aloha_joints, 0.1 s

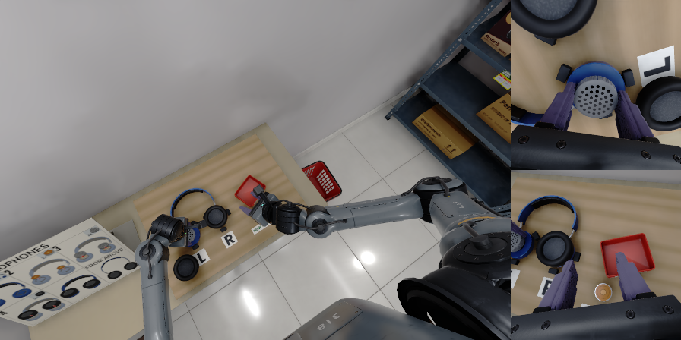R joints 11 45 -71 115 17 -48 -138, 376 -102 157, 61 27 -74, 40 -92 0, 53. L joints 2 5 -12 82 -37 -81 112, 407 155 51, 0 0 -100, -89 45 0, 55. Torso joints 691. Base. Camera 208 -28 938, 31 -18 -93, -50 -86 0
[0.043, 0.079, -0.216, 1.423, -0.639, -1.421, 1.952, 0.58, 0.183, 0.790, -1.246, 2.013, 0.292, -0.844, -2.401, 0.57, 0.691, 0.000, 0.000, 0.000]

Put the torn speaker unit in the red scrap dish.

[0.037, 0.073, -0.206, 1.441, -0.650, -1.436, 1.945, 0.48, 0.183, 0.790, -1.246, 2.013, 0.292, -0.843, -2.401, 0.57, 0.691, 0.000, 0.000, 0.000]
